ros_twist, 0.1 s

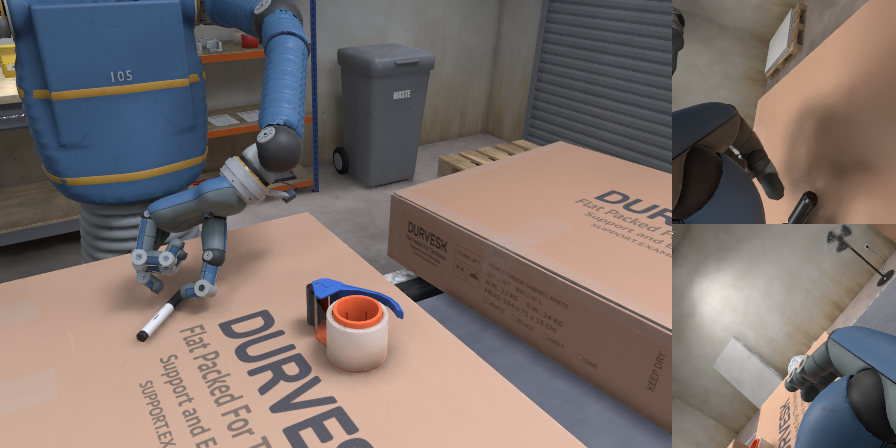R 537 -395 1241, 34 94 -9, 94 -34 -5, 154, tips 26 -17 196, 37 167 199, 7 168 200, -22 168 194. L 823 -75 963, 42 -45 -79, 68 73 -6, 16, tips 30 -45 176, 31 -105 178, 11 -70 120, -18 -65 106. Camera 1681 -213 1510, -79 43 -45, 48 88 0

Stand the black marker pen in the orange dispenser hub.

right_twist: {linear: {x: 0.000, y: 0.000, z: 0.000}, angular: {x: 0.00, y: 0.00, z: 0.00}}
right_gripper: {position: 0.154}
right_thumb: {thumb_x: 0.000, thumb_y: 0.000, thumb_z: 0.000}
right_index: {index_x: 0.000, index_y: 0.000, index_z: 0.000}
right_middle: {middle_x: 0.000, middle_y: 0.000, middle_z: 0.000}
right_ring: {ring_x: 0.000, ring_y: 0.000, ring_z: 0.000}
left_twist: {linear: {x: 0.000, y: 0.002, z: -0.032}, angular: {x: 0.00, y: 0.00, z: 0.00}}
left_gripper: {position: 0.012}
left_thumb: {thumb_x: 0.000, thumb_y: 0.000, thumb_z: 0.000}
left_index: {index_x: 0.005, index_y: 0.016, index_z: 0.002}
left_middle: {middle_x: 0.000, middle_y: 0.000, middle_z: 0.000}
left_ring: {ring_x: 0.000, ring_y: 0.000, ring_z: 0.000}
